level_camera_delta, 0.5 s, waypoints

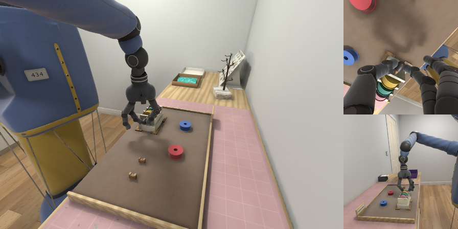R -106 363 581, 3 100 9, -98 5 -21, 38, tips 0 -18 177, 15 68 178, -15 17 181. Camera 455, 2 49 87, 100 -3 0

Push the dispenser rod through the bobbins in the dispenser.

R504500514500500500485t500509497i500500500m500486495
